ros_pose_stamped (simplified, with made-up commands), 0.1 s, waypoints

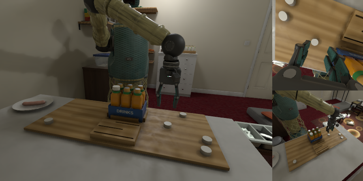R 825 155 139, -1 0 -100, -29 -96 0, 54. Camera 1374 -22 373, -95 7 -32, 7 100 3
pose: {position: {x: 0.8252, y: 0.1548, z: 0.1387}, orientation: {x: -0.989, y: 0.149, z: 0.005, w: 0.001}}
gripper: {position: 0.0536}

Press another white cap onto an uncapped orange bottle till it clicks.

pose: {position: {x: 0.8304, y: 0.1658, z: 0.0776}, orientation: {x: -0.989, y: 0.146, z: -0.001, w: 0.001}}
